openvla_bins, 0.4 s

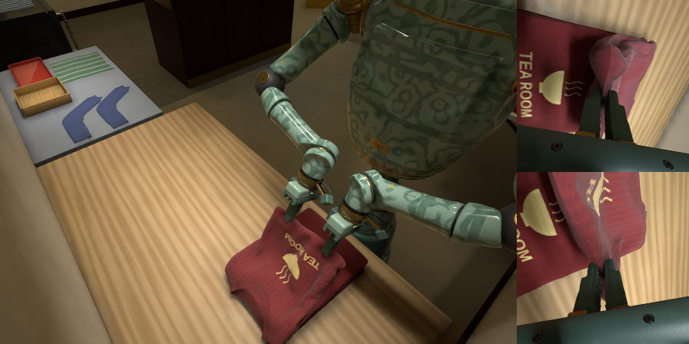R 92 131 885, -34 82 47, -71 10 -69, 7. L 188 208 814, -33 82 48, -71 12 -69, 7. Base. Camera 949, 0 -68 -73

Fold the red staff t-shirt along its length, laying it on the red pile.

150 134 159 124 124 132 15 150 133 160 124 123 132 15 128 128 128
